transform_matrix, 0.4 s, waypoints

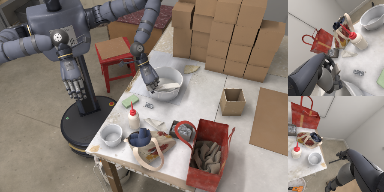R 534 4 312, 0 0 -100, 100 0 0, 96, tips 15 -12 123, 21 106 124, 4 106 125, -13 107 122, -28 104 102. L 512 345 138, 2 25 -97, -100 8 0, 14, tips 18 -26 106, 17 -67 108, 6 -44 64, -10 -41 57, -22 -41 52. Camera 1335 23 1023, -65 22 -73, 37 93 -5
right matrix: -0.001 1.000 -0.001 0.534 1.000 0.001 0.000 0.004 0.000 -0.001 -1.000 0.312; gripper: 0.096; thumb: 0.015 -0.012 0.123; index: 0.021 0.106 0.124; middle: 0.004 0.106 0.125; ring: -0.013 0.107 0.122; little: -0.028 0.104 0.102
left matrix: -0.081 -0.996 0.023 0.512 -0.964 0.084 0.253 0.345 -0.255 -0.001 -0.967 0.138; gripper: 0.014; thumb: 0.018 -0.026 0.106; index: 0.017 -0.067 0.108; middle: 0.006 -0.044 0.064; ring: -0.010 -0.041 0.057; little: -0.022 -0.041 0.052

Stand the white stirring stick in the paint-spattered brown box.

right matrix: 0.000 1.000 0.000 0.534 1.000 0.000 0.000 0.004 0.000 0.000 -1.000 0.312
left matrix: -0.081 -0.996 0.021 0.512 -0.963 0.084 0.255 0.345 -0.255 0.000 -0.967 0.146; gripper: 0.000; thumb: 0.018 -0.033 0.103; index: 0.019 -0.056 0.103; middle: 0.006 -0.044 0.063; ring: -0.011 -0.043 0.055; little: -0.021 -0.041 0.051
